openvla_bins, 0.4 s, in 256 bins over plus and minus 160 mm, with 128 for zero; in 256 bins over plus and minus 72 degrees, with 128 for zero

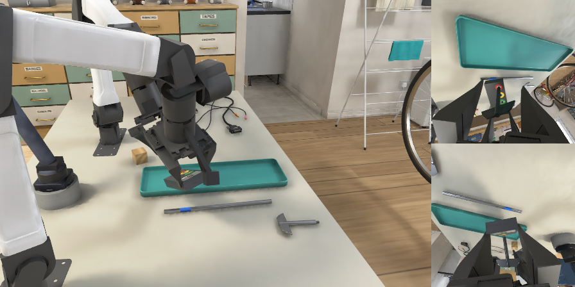R -48 66 657, -6 65 76, -82 40 -40, 54. L -108 2 788, 39 91 15, 91 -40 6, 75. Camera 477, 0 -89 -46

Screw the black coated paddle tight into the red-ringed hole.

128 128 128 128 128 128 148 105 140 114 93 48 114 255
